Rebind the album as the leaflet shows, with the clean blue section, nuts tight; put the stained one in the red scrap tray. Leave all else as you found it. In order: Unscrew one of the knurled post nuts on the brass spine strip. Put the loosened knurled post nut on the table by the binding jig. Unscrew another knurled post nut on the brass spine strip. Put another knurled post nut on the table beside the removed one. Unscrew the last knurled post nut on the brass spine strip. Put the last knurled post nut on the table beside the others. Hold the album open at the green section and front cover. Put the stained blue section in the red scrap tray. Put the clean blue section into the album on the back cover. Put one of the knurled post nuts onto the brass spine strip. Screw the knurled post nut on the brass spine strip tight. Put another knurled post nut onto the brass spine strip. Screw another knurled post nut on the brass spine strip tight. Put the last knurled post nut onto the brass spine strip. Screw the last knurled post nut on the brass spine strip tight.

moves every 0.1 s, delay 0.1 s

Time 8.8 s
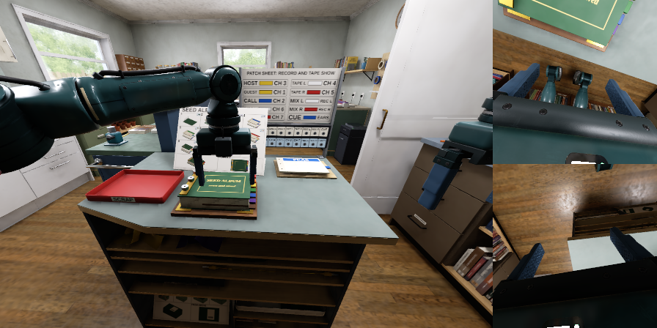C525 R587546309500600501400500495110e623509245 L486556341500600501600500505110e425512298

hold
R500498500 L500498500
R500492500e500492500 L500492500e500492500
R500484500e500483500 L500484500e500483500
R500477500e500478500 L500477500e500478500
R500473500e499476500 L500473500e501477499
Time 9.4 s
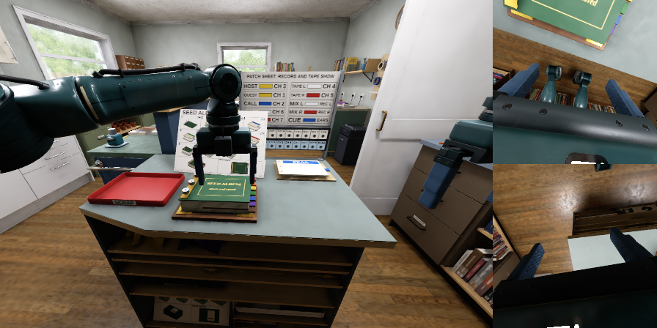C525 R587546309500600501400500495110e623510245 L486556341500600501600500505110e425513298

R500475500e499477500 L500475500e501478500
R500477500e499478500 L500477500e500478500
R500480500e500479500 L500480500e500479500
R500480500e500479500 L500479500e500479500
R500480500e500480500 L500480500e500480500
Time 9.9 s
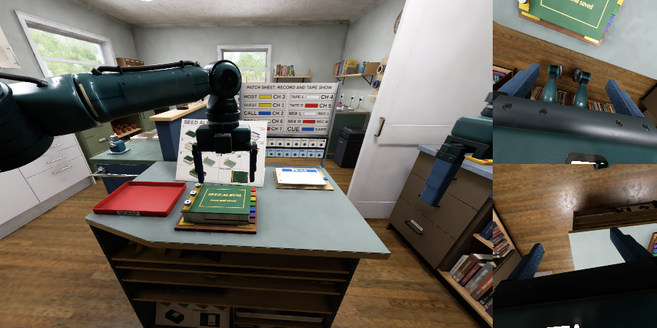C525 R587544309500600501400500495110e623509245 L486554341500600501600500505110e426512298

R500480500e500481500 L500481500e500480500
R500481500e500481500 L500482500e500480500
R500486500e502483500 L500485500e499482501
R500493500e502489500 L500492500e499488501
hold
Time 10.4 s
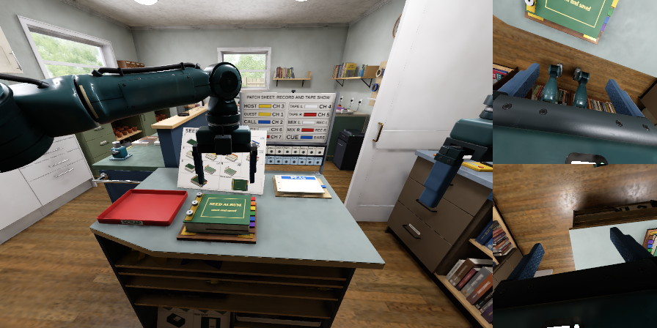C525 R587546309500600501400500495110e623509245 L486555341500600501600500505110e425512298

hold
hold
hold
hold
B506499498
B518496493
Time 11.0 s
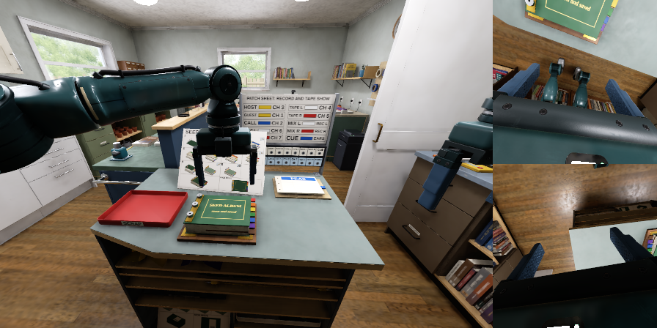C525 R587546309500600501400500495110e623509245 L486556341500600500600500505110e425512298

B533493487
B546491483
B555489480
B558488479
B558488478
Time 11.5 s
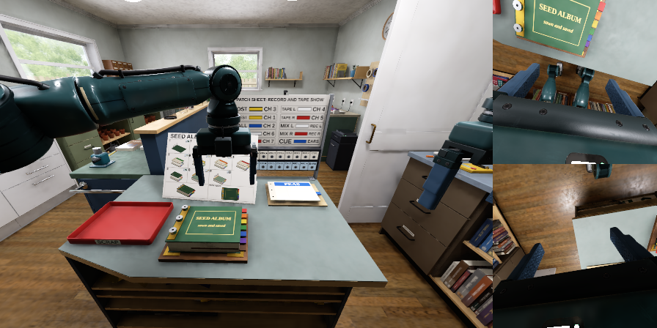C525 R587546309500600501400500495110e624509248 L486556341500600501600500505110e427512302

B552489480
B542491484
B530494489
B515497494
hold
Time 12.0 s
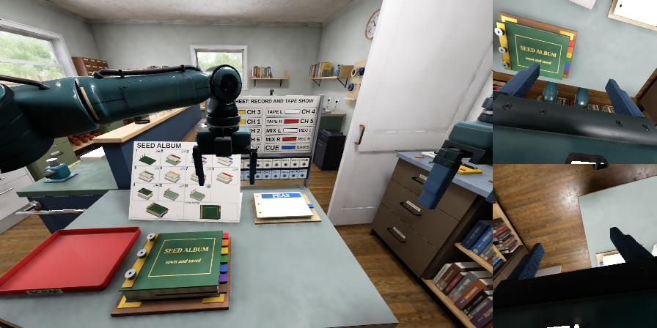C526 R587546309500600501400500495110e623509245 L486556341500600500600500505110e425512298

hold
hold
hold
hold
hold
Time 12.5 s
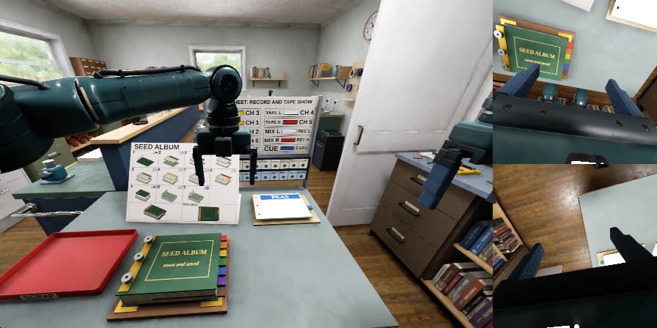C525 R587546309500600501400500495110e623509245 L486556341500600500600500505110e425512298

hold
hold
L500501502501501500500
L499501503502504500500
L499502505503506500500
L499503507505508501500
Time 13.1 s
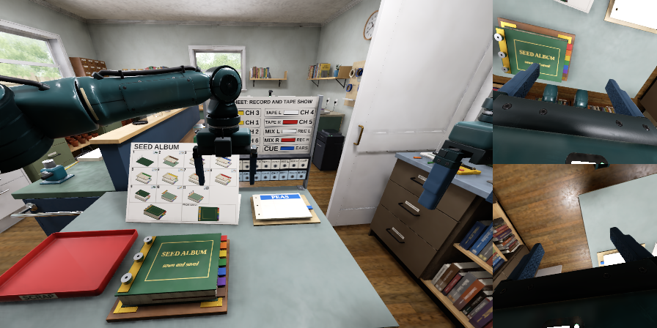C525 R587546309500600501400500495110e623509245 L485556342500600502600500503110e425512298

L499503510506510501500
L498503511507512501500
L498504513508515502500
L498504515510517503500
L499503517511519504500
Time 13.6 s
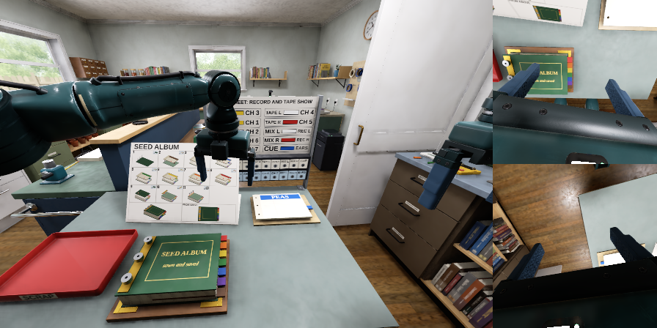C525 R587546309500600501400500495110e623509245 L485558347499599513598503483110e424513298

L499501518513522505500
L499500519514524506500e493506501
L499499521515526508500e493508502
L500498522516527509500e493508502
L502496522517529511500e492506500
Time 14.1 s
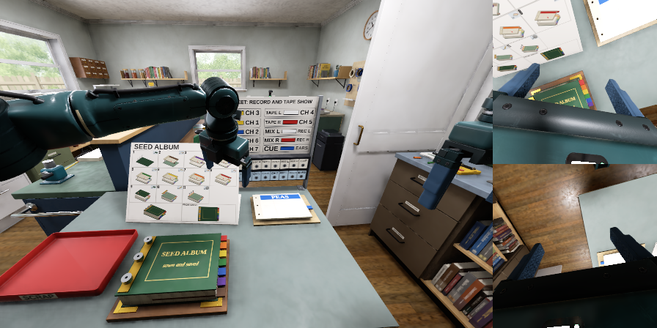C525 R587546309500600501400500495110e623509245 L484559358499592539579524444110e420516299

L504494521518531513500e492506500
L505491521520532516500e492507500
L507487520521533518500e491507500
L509484519523534520500e490508500
L511480517525534522500e489508499
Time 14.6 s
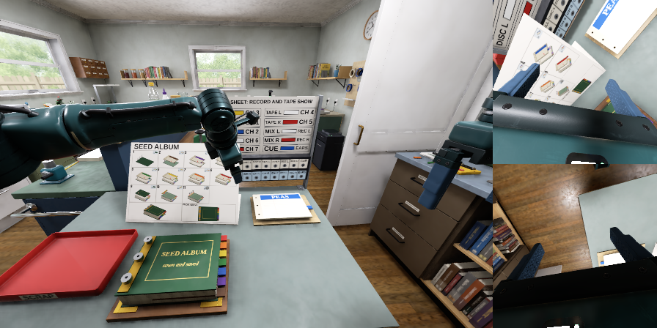C525 R587546309500600501400500495110e623509245 L487554369507574567525564427110e415520299

L513477514528534524500e489509499
L516471512531534526500e487509498
L519466507535534527500e486510497
L522461500539534529500e484510496
L524458491544534530500e482512495
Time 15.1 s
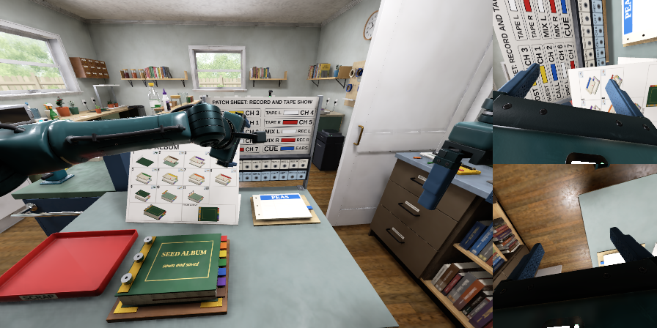C525 R587546309500600501400500495110e623509245 L495539375531537588453586480110e409524297

L525457481547534529500e480511493
L523462472548532528500e479510491
L520469463547529527500e480510491
L516480457545527526500
L511491453543526525500
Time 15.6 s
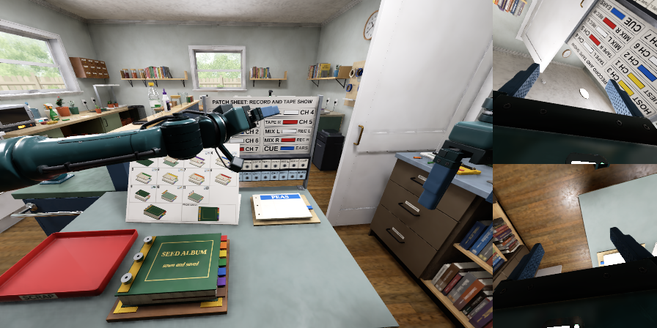C525 R587546309500600501400500495110e623509245 L507521363569497572433536565110e400528294

L507504450543525525500
L503516449542524526500
L498526450542523527500
L492535453540523527500
L485543457537523527500
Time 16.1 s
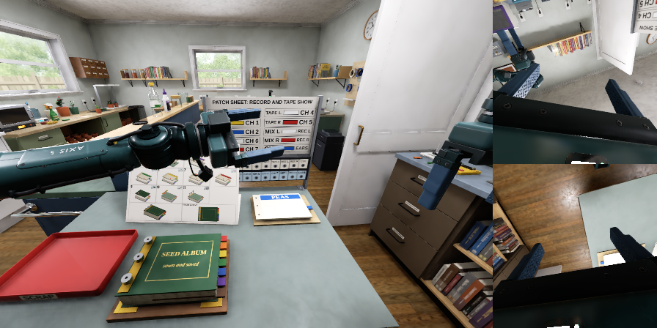C525 R587546309500600501400500495110e623509245 L510525336596498529475448582110e391533287

L479549462536522527500
L473553468534522528500
L467555474531522528500e488508488
L461554480528521528500e489508488
L457552485525520528500e488506487
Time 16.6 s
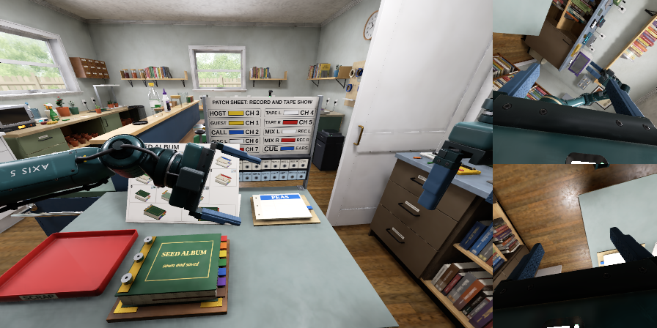C525 R587546309500600501400500495110e623509245 L495554316590544497543413524110e381538279

L454549489522519527500e489504487
L451545492519519527500e490504488
L449540496516517527500e491505489
L450533498513515525500e493503490
L450528499511514524500e493504490
